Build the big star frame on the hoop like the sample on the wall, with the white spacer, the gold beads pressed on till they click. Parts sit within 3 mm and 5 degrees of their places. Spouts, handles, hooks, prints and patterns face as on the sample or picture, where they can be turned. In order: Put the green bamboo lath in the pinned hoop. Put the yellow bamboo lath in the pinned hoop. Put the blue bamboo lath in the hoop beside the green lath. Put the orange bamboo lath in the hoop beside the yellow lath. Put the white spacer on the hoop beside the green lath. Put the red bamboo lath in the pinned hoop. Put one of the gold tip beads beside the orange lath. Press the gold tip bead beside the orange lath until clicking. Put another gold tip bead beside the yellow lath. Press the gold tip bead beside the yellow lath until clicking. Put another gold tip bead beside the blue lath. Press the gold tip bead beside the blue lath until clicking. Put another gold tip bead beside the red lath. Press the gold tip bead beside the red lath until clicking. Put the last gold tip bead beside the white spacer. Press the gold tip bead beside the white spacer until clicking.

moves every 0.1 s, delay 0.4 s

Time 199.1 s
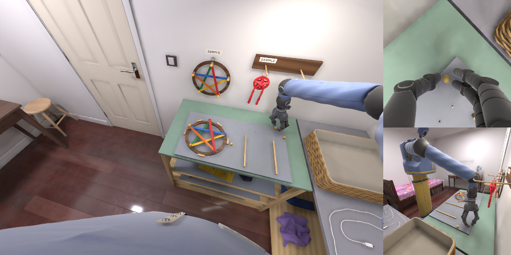C552 R657711421529596501541489410022t500477677i515521678m485522678e643571327

hold
Rt500506500i500496501m500494500
hold
Rt500506499i500495500m500494499
Rt500507499i500494499m500494499
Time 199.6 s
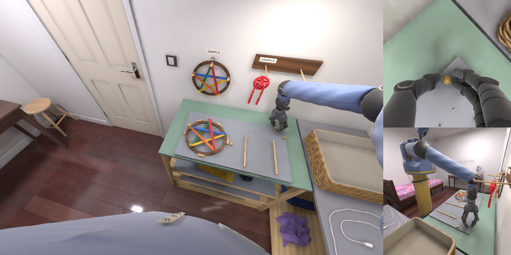C552 R657713421529596501542489410022t500477677i515521678m485522678e642572327

Rt500501500i500494500m500499500
Ri500495500
Ri500495500
Rt500501499i500494499
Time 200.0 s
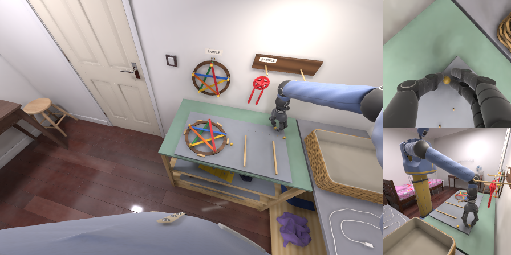C552 R657713421529596502542489410013t500482677i515517678m485517678e642572327

Rt500502499i500499500m500498499
Rt500505498i500499499m500496498
Rt500508498i500498499m500494498
hold
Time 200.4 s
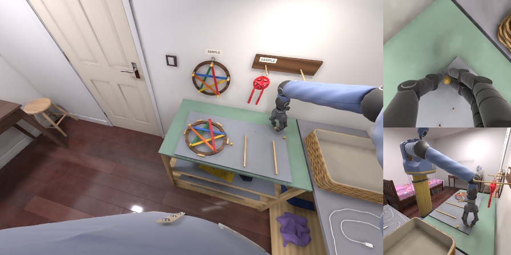C552 R657713421529596502542489410010t500482677i515511678m485517679e642572327

Rt500506498i500498499m500494498
Rm500493497
Rt500504498m500492497
hold
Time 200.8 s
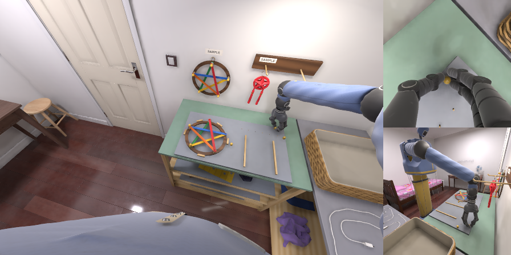C552 R657713421529596501542489410006t500484677i515508677m485516678e642572327

hold
hold
R499495499
R499488499
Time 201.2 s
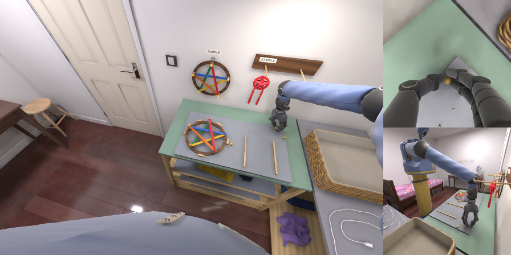C552 R657713421529596501542489410005t500484676i515507676m485517678e642572327

R496480498
R489474497
R477476495
R461484493500501500500
R451491491
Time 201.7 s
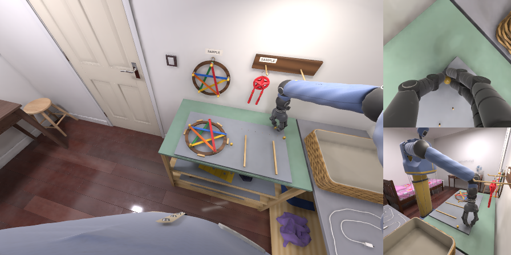C552 R657711421530596502542489410005t500484676i515507676m485517678e643571327

R446495490499502500500
R444496490499502500500
R444496489499502500500
R444496489500502500500
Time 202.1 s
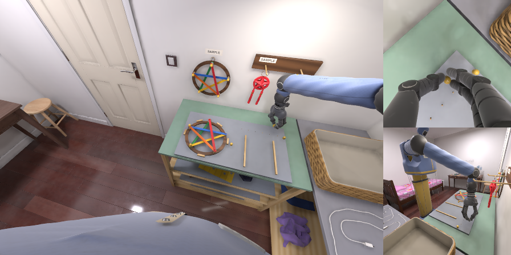C552 R647702419530596502541489410005t500484676i515507676m485517678e645565326

R444496489500502500500e479502516
R444496489499502500500
R444496490499502500500e472496519
R444496490499502501500e469492521
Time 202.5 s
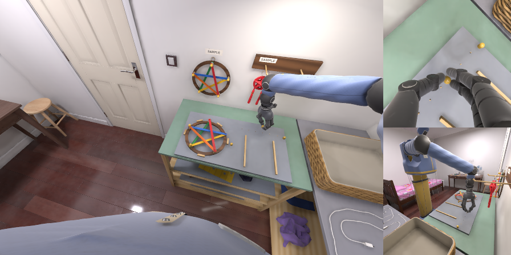C552 R624701415530595501539489409005t500484676i515507676m485517678e641565330

R444495490500502500500e470494519
R445496490500502500500e465491521
R445495490e463491521
R446496490499502500500e467498516
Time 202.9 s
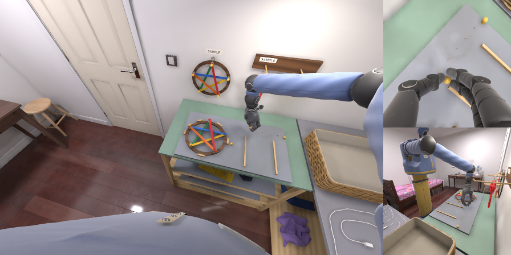C552 R601700410530595500536489408005t500484676i515507676m485517678e632564336

R448499490e466498515
R459501493e467494514
R474506495500500500500e479500508
R488508497e489505504
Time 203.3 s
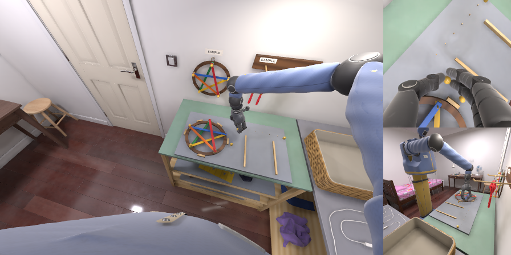C552 R577698406530595500534489407005t500484676i515507676m485517678e618559345

R496504498e498505500
Re501503499
hold
hold
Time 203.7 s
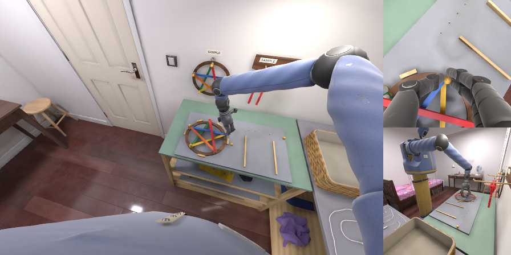C552 R561700403530595499533488406005t500484676i515507676m485517678e606558350

hold
R499501501
R499503502
R499504501
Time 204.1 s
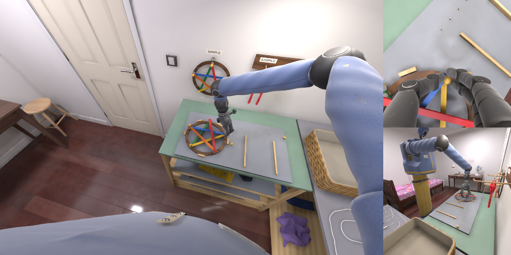C552 R559701403530595499533488406005t500484676i515507676m485517678e605558350

R499505500
R499506499
R499505499
R499502499
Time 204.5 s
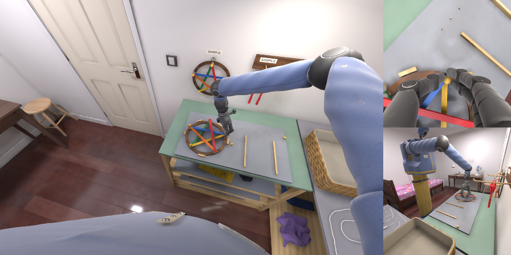C552 R559702403530595498533488406005t500484676i515507676m485517678e604559351

R499500499
hold
hold
Rt500502500m500496499
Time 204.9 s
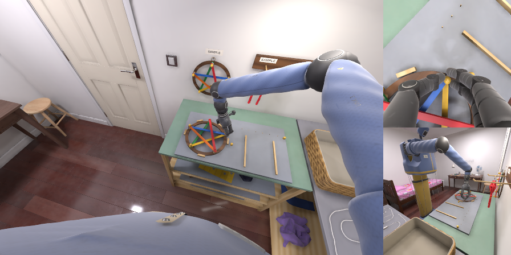C552 R559705403530595498533488406005t500484676i515507676m485517678e604561351

Rt500501500m500500501
Rt500499500i500502500m500502500
Rt500497500i500503500m500503500
Rt500496499i500505500m500504499
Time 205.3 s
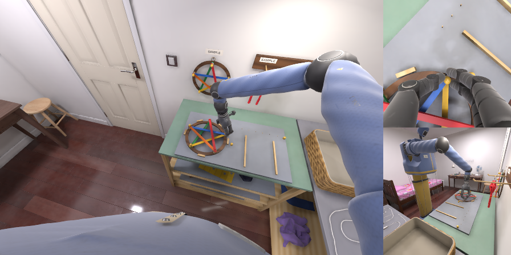C552 R559705403530595499533488406005t500484676i515507676m485517678e604561351

Rt500494500i500510501m500505500
Rt500496500i500510501m500502500
Ri500509501
Ri500505501
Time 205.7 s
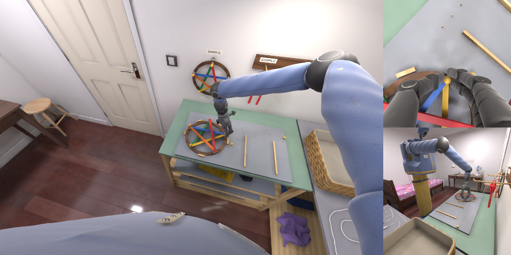C552 R559705403530595499533488406008t500482677i515508676m485518679e604561351

hold
R499496499501500501500
R499492499502500503500i500501500
R501490496505499507500
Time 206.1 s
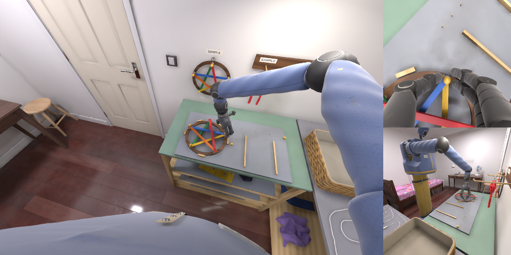C552 R559705403530595499533488406020t500477677i515518677m485522678e604561351

R502491493508499511500
R503493491510499514500
R502496490510498516500
R503498489510498516500
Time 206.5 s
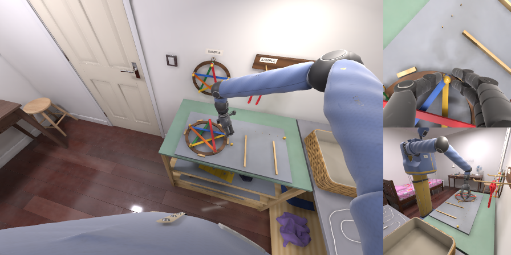C552 R560704403528596500533490406021t500477677i515521678m485522678e607560350

R502499489511498516500e556511460
R501502491509499513500e544512466
R501508494506499508500e526513478
R499513497503500504500
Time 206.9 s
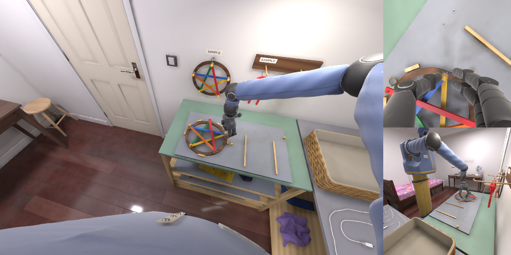C552 R560702400510599513535509407022t500477677i515521678m485522678e628559339

R498514499501500502500
R499517498
R500521497
R501521496
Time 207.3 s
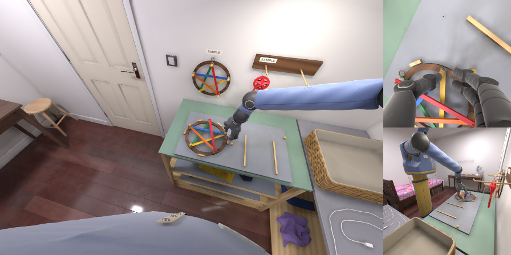C551 R560703398492597525533526409022t500477677i515521678m485522678e644562327

R501521496t500500503
hold
Rt500500504
hold
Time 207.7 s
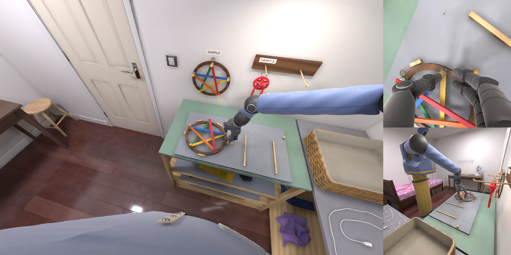C551 R560705399490595528533530410021t500477675i515521678m485522678e647565326

Rt500500505
Rt500499505
R501516496t500499502i500498500m500498499
R501510496t500498502i500501500m500500499
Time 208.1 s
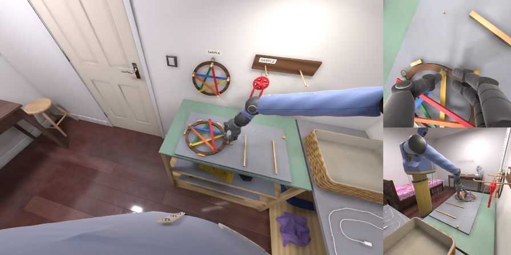C551 R560705400489595530532532411021t500478674i515521678m485522678e648566326

R501498497i500501500
R502482497496501498500t500499502m500501500
R512475498498503497500
R529479498501505495500e509480493
R544490498502509494500t500501499e514487488
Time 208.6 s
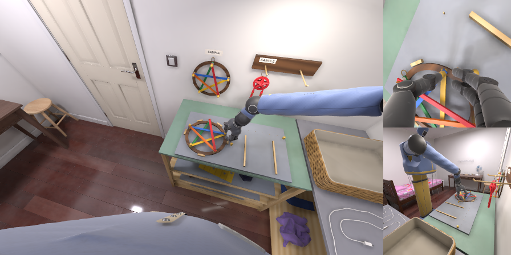C551 R561704399489595529532531411021t500477676i515521678m485521678e648566325

R551499499502512493500
R554503500502513495500
R554505501501513498500
R555504501501514500500e521503477
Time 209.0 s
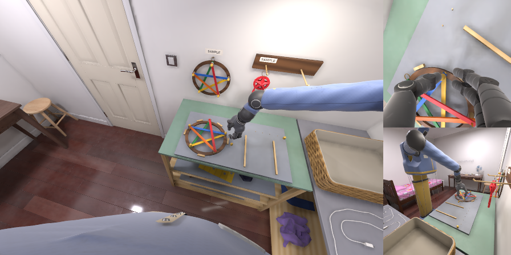C552 R567697397494596528530529409023t500476678i515522678m485521678e650558322

R554503500501514500500e521502477
R553503500501513501500e519503477
R554503500501513501500
R554503500501513501500
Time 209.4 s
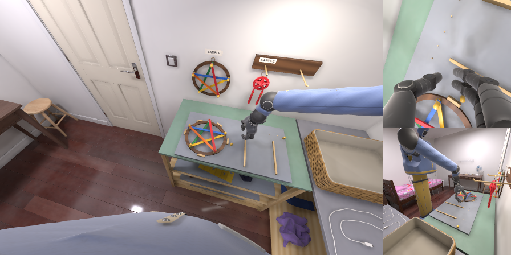C552 R591699398505595530514529406022t500477677i515522678m485521678e658559314

R555503500501513501500
R553503500500512501500e511505483
R551503501496512503500e506501491
R548502502492512505500
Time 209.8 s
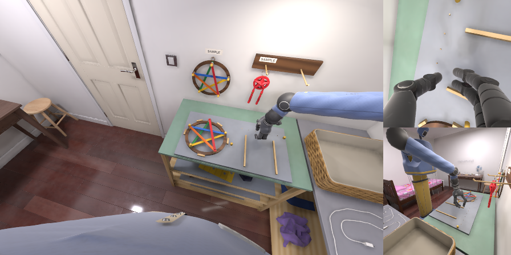C552 R614700399510595530495531405022t500477677i515522678m485521678e667558304

R544502502488510506500
R542501502486507507500
R542502501485505507500
R536502501488504506500
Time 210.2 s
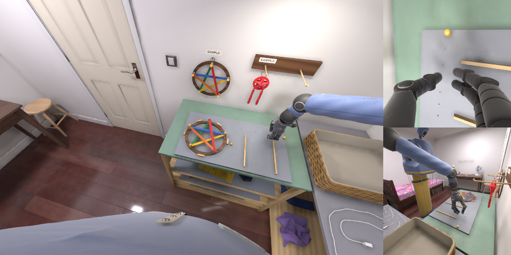C551 R638702399512596526476528407022t500477677i515522678m485521678e671560297

R525502501494502503500
R514501499
hold
R500498499
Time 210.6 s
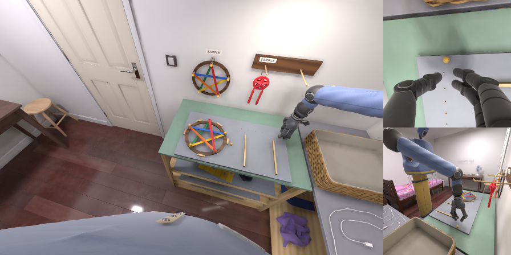C552 R657704399503600506463506407022t500477677i515522678m485521678e668561302

hold
hold
hold
R498503499
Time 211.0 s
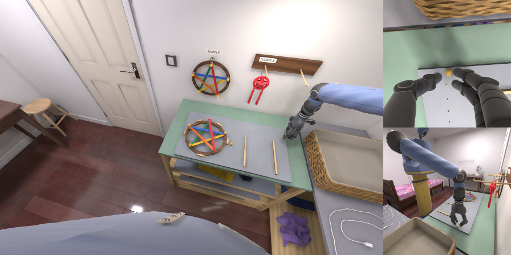C552 R665705399500600500462500408022t500477677i515522678m485521678e666563304

R498508498
R498512498
R498514498
R498512499e492509510
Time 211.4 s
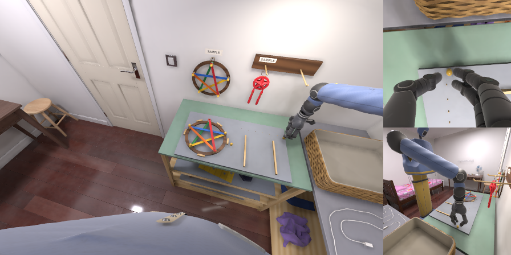C552 R665705400500600500462500408022t500477677i515522678m485521678e666563304

R499509499e493508509
R498503500500500500500
hold
R499498499
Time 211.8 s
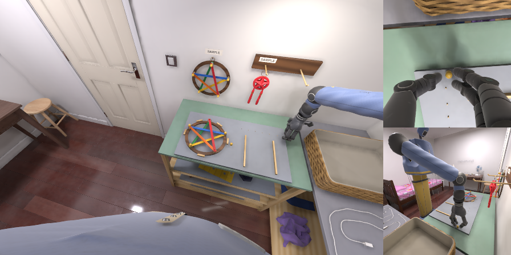C552 R664711399500600500462500408022t500477677i515522678m485521678e664567305

hold
Rt500504500i500496500m500497500
Rt500505500m500496500
Rt500505500i500496500
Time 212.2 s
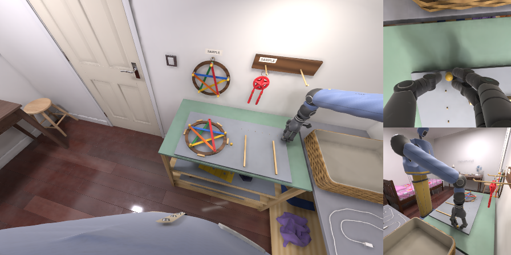C552 R664713399500600500462500408022t500477677i515522678m485521678e663567307

Rt500505500i500495500m500496500
Rt500505500m500496500
Rt500505500i500495500m500496500
Rt500502500i500495500m500496500
Rt500499500i500501500m500499500
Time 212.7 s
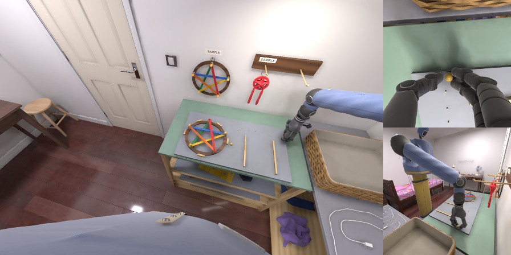C552 R664714399500600500461500408014t500481677i515518678m485518678e663568307

Rt500504498i500498499m500499499
Rt500507497i500496498m500497498
hold
Rm500496499
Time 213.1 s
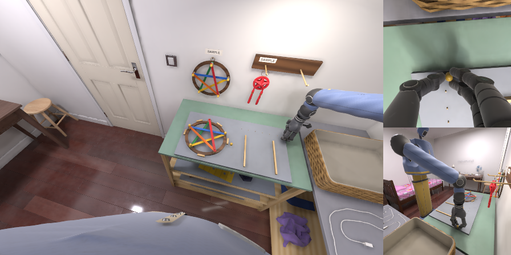C552 R664713399500600500461500408007t500485677i515515679m485515678e663568307

hold
hold
hold
R499498499
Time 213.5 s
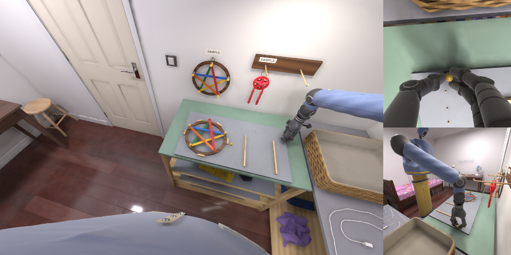C552 R664714399500600500462500408006t500486676i515515678m485515677e663568307

R499497499
R499491499
R498484499
R493476498502500499500
R485474496505499497500
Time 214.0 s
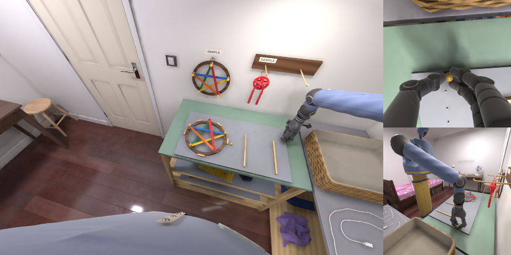C552 R664714399500600500462500408006t500486676i515515678m485515678e663568307

R473479492509498494500
R461487489513497492500
R453493487515496492500
R450496486515495493500e512500481
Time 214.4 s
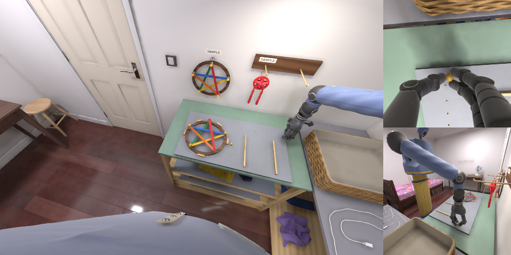C552 R663707399501600502462502408006t500486676i515515678m485515678e666564304

R448496487510494496500
R446496487504493498500
R444497488501492500500
R444496487499492501500e492502513
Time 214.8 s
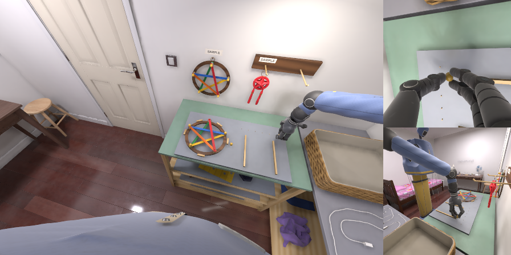C551 R646702395512597522468524409006t500486676i515515678m485515678e673560294

R444496486499492501500e490500516
R444495487499492501500e488501518
R445496487499492500500e486503520
R445496487499493500500e484503522
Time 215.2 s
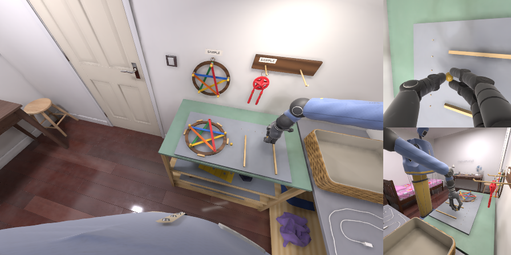C551 R623701390512595529478531408005t500487676i515515678m485515678e673560294

R444496487498493501500e482504523
R444496487498492501500e481505523
R445496487499492501500e480504523
R445496487499492501500e479503524
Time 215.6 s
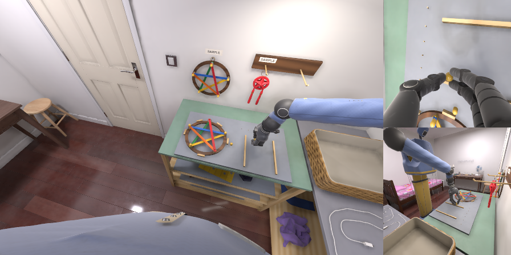C551 R600699384508595530489530405005t500487676i515515678m485515678e668560302

R445496486498492501500e476504525
R445495487496493501500e472502528
R446496489490494501500
R447496490484494501500
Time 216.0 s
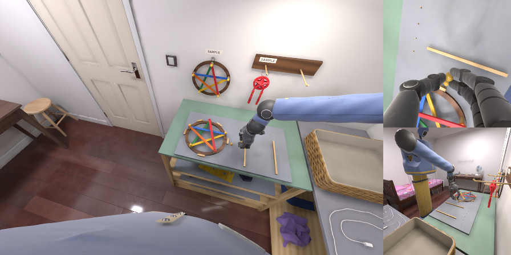C552 R576698379504596529500529404005t500487676i515515678m485515678e660560313

R449497491483496500500
R453499491485498499500
R466504493490499499500t500504499i500495498m500496498e468506521
R482507496495499500500e481506511
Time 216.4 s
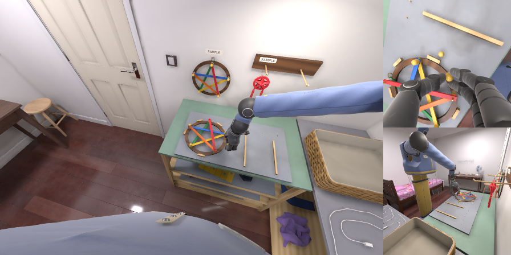C551 R553697373500598519509519402005t500487676i515515678m485515678e646561326

R493505497
hold
hold
R499499500
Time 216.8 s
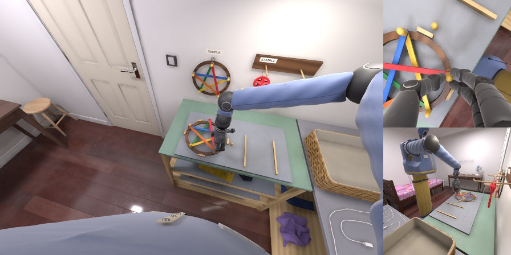C552 R537698369500600501513500401005t500486676i515514678m485514678e629563338

hold
hold
R499501501
R499502502
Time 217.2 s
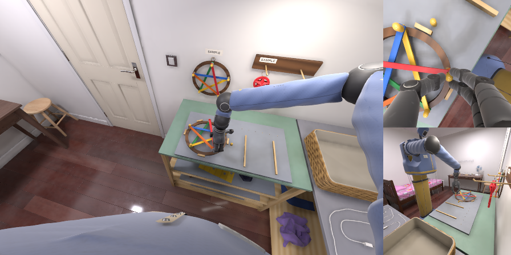C552 R536699369500600500513500401006t500486677i515514678m485514677e626564340

R499504501
R499505499
R499506499
R499505500
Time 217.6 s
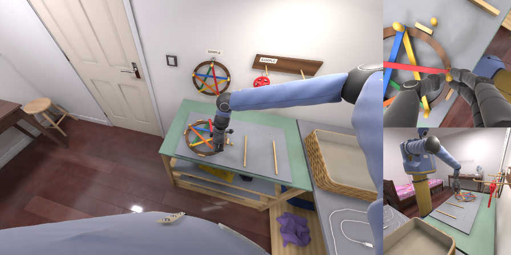C552 R536700370500600500513500401005t500486677i515514678m485514677e627564340

R499503500
hold
hold
Rt500504498i500497499m500497499
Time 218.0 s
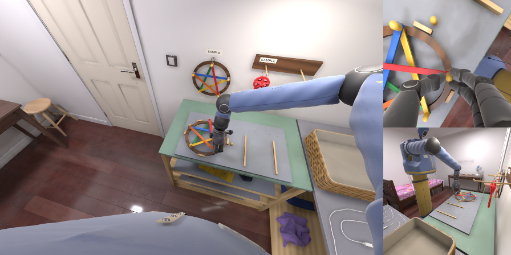C552 R536703370500600500513500401005t500486677i515514678m485514677e626566340

Rt500501500i500499500m500499500
Rt500499500i500501500m500501500
Rt500498500i500502500m500502500
Rt500496500i500503500m500503500
Rt500496500i500504500m500504500
Ri500504500m500504500
hold
